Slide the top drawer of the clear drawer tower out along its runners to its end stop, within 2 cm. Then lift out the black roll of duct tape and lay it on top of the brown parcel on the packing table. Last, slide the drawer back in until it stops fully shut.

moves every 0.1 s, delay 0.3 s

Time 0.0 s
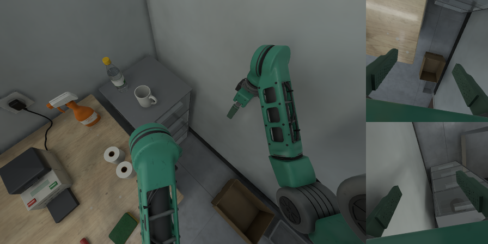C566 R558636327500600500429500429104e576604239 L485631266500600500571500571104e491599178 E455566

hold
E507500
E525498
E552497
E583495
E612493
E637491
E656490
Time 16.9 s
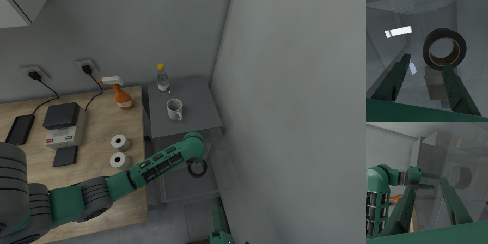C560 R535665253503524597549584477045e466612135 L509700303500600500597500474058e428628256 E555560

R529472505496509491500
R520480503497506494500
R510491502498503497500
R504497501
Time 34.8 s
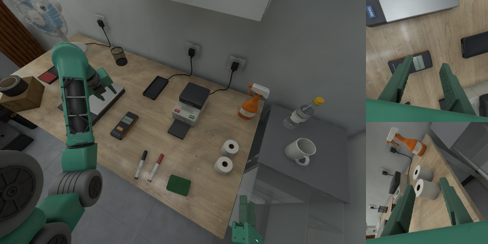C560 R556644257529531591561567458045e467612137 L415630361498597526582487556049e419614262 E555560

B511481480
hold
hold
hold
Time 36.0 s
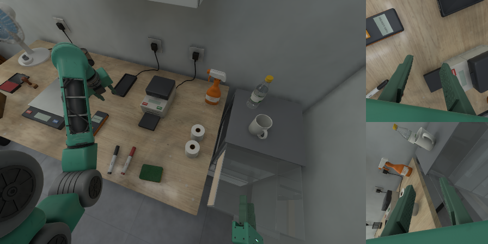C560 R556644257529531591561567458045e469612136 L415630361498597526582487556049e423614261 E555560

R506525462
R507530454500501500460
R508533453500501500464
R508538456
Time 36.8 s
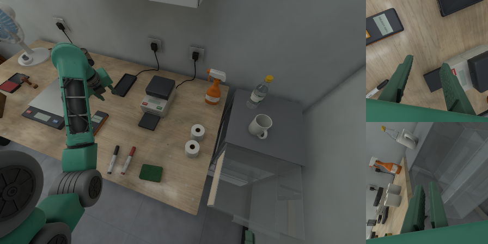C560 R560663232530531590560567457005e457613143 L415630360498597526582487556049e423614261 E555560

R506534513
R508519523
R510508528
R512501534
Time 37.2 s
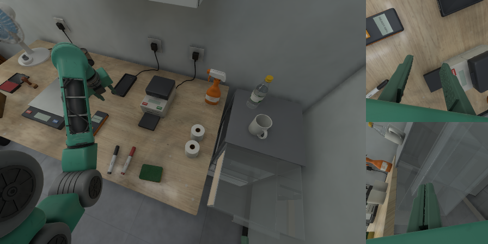C560 R561682229531530590560567457000e460619148 L415630360498597526582487556049e423614261 E555560

R513500538
R516500548
R519499554
R520499558
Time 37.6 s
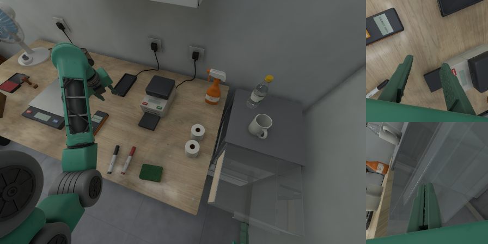C560 R565686240532531590559567456000e468623146 L415630360498597526582487556049e423614262 E555560

R520499558
R520499557
R520499557
R520499558
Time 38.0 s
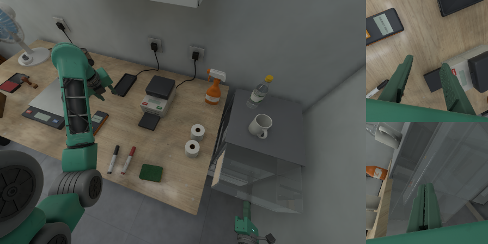C560 R573686260532531590559567456000e482627150 L415630360498597526582487556049e423614261 E555560

R520499557
R519499555
R518500550
R514500541
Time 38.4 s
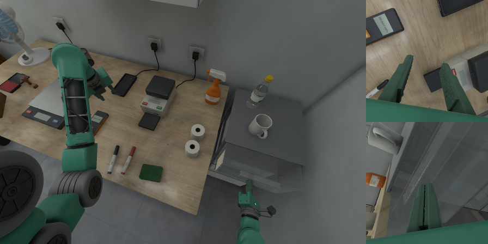C560 R580686283532531590559567456000e497628162 L415630360498597526582487556049e423614261 E555560

R511500530
R507500521
R506500517
R505499515
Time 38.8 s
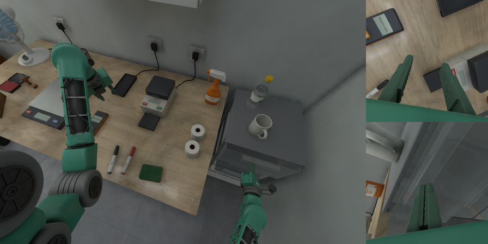C560 R587686301532531590559567456000e510626178 L415630361498597526582487556049e423614261 E555560

R505500513
R503500508
R503500508
hold
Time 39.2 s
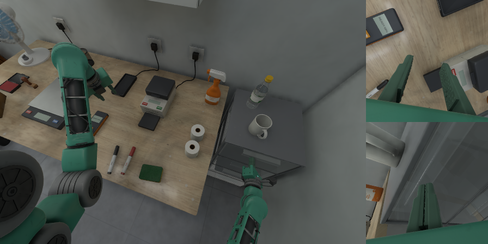C560 R589685307532531590559567456000e515624185 L415630360498597526582487556049e423614261 E555560

hold
R500500500
R497500491499500500540
R492499475499500500540
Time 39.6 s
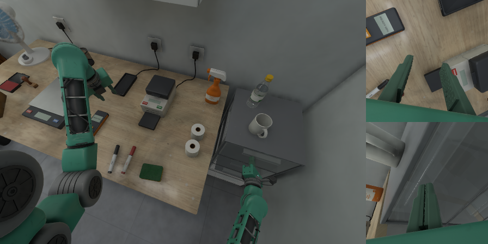C560 R589685307532530590560567456000e515624186 L415630360498597525582487556049e424614262 E555560

R486498460499500500540
R483498451500500501540
R484494454500500500540
R488494464501500500540
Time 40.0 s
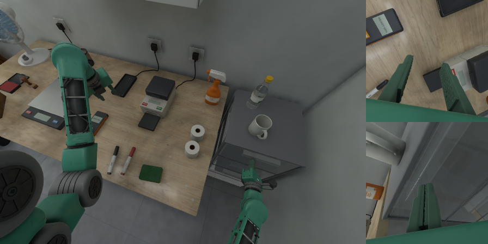C560 R587685301532531590560567456000e512625181 L415630361498597526582487556049e423614261 E555560

R491495476500500500540
R495498487500500500540
R499498496500500500533
hold
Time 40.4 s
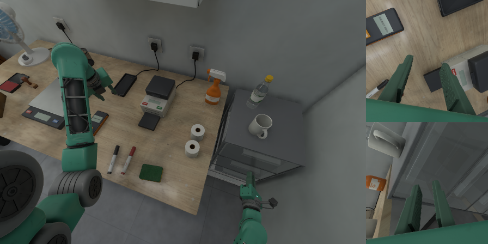C560 R581683285532531590559567456025e501627167 L415630360498597526582487556049e423614262 E555560

hold
hold
hold
hold
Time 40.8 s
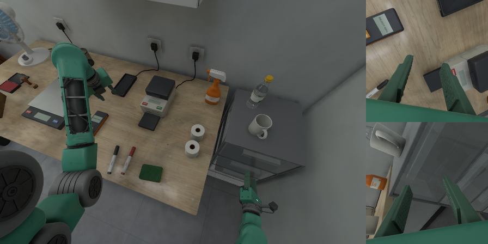C560 R581683283532531589559567455061e499627164 L415630361498597526582487556049e423614261 E555560

R499501500
hold
hold
hold
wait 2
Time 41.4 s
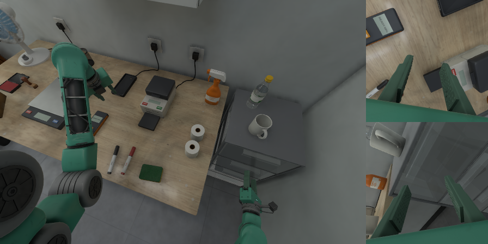C560 R580683283532531590559567455062e499627164 L415630360498597526582487556049e423614261 E555560

hold
hold
hold
hold
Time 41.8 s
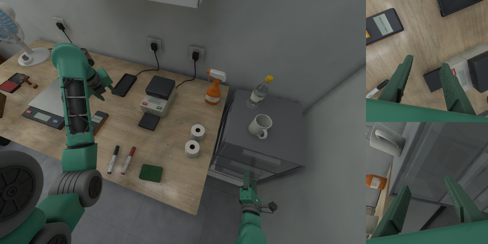C560 R580683283532531590559567455062e499627164 L415630360498597526582487556049e423614261 E555560

hold
hold
hold
hold
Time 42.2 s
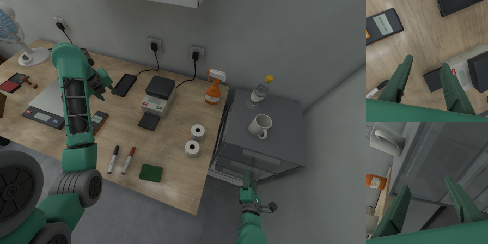C560 R580683283532531589559567455062e499627164 L415630360498597526582487556049e423614261 E555560

hold
hold
hold
hold
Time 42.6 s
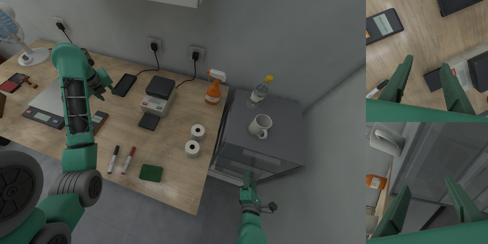C560 R580683283532531589559567455062e499627164 L415630360498597526582487556049e423614261 E555560

hold
hold
hold
hold
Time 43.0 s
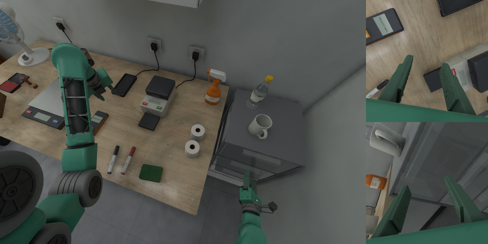C560 R580683283532531589559567455062e499627164 L415630360498597526582487556049e423614261 E555560

done
